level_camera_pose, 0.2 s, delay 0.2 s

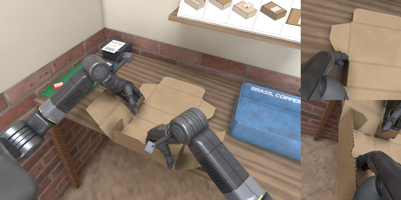R 55 589 384, 9 99 -11, -56 14 82, 96, tips 16 -8 123, 21 106 124, 4 106 125, -13 107 121, -28 104 102. L -17 551 568, 58 72 -39, -10 -41 -91, 96, tips 15 18 119, 23 -118 119, 4 -114 121, -12 -113 118, -28 -108 100. Base. Camera 614, 3 68 74, 100 -4 0
R514647346509599489444514582096t500500500i500500500m500500500r500500500l500500500 L496638392558572461490459409096t500500500i500500500m500500500r500500500l500500500 B500500500

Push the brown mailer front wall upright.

R514650345511598484445519581096m499500501 L493634387554573459482462409096i496510504m500504501r500500499l499497498
